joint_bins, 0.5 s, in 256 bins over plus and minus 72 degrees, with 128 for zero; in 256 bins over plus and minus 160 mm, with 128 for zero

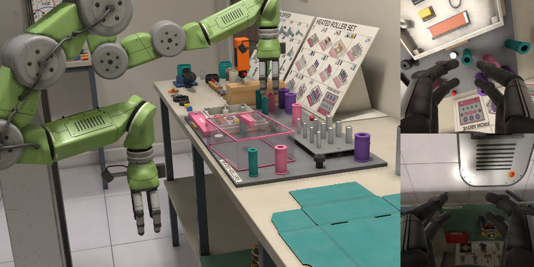R joints -22 -59 12 142 38 -115 -30, 140 -174 686, 0 0 -100, 0 100 0, 59, tips 18 -38 147, 18 37 147, -18 38 147, -18 -37 147. L joints 0 9 83 19 122 145 11, 572 196 881, 0 0 -100, 37 93 0, 27, tips 18 22 147, 18 -22 147, -18 -21 147, -18 21 146. Torso joints 592. Base. Camera 51 -1343 1245, 18 94 -29, 98 -21 -6

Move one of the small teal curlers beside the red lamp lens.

128 128 128 128 128 128 128 122 128 128 128 128 128 128 128 128 128 128 128 128 128 125 121 135 133 122 133 37 128 124 128 128 133 128 128 132 128 128 124 128 128 128 128 128
